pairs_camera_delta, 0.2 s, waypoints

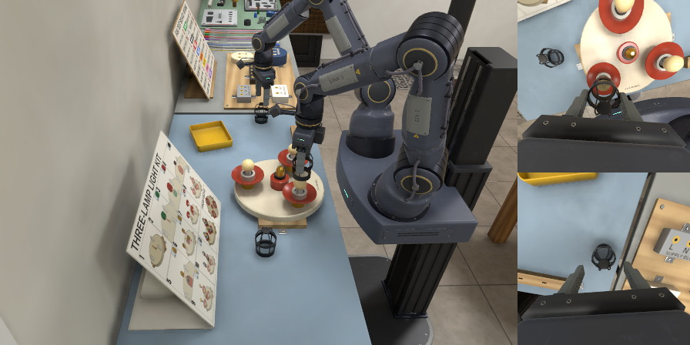R 13 -291 1603, -2 79 61, -35 -58 74, 73. L 121 -28 1125, -3 79 61, 34 -57 75, 57. Base. Camera 854, 2 -79 -61

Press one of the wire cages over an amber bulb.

R: position x=+0 y=+0 z=+0 rotation rx=+0.1 ry=-0.1 rz=-0.1 | L: position x=+0 y=+1 z=+0 grip=-12 | base forward=+0 left=+0 turn_left=+0.0
